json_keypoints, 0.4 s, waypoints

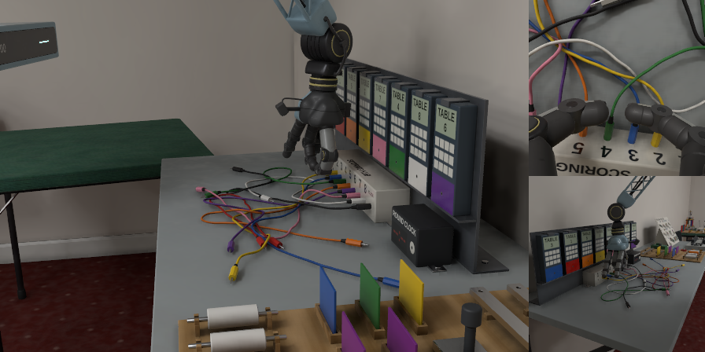R 757 124 54, -8 -2 -100, -30 95 0, 16, tips 0 -21 157, 30 125 156, 0 19 160, -30 123 159. Base. Camera 705 -1193 411, -5 96 -27, 100 4 -3
{"arm": {"points": [766.7, 126.6, 173.1, 762.9, 106.3, 53.5, 751.9, 141.1, 53.5], "thumb": [0.0, -20.9, 157.5], "index": [30.3, 125.2, 156.4], "middle": [0.0, 18.8, 159.6], "ring": [-30.3, 122.6, 158.9]}, "base": [0.0, 0.0, 0.000]}

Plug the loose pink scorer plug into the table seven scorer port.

{"arm": {"points": [662.3, 140.6, 183.4, 670.4, 127.4, 63.0, 643.0, 152.0, 64.1], "thumb": [0.0, -21.4, 157.4], "index": [30.3, 124.4, 156.9], "middle": [0.0, 19.3, 159.7], "ring": [-30.3, 125.8, 156.1]}, "base": [-0.3, 0.0, 0.000]}
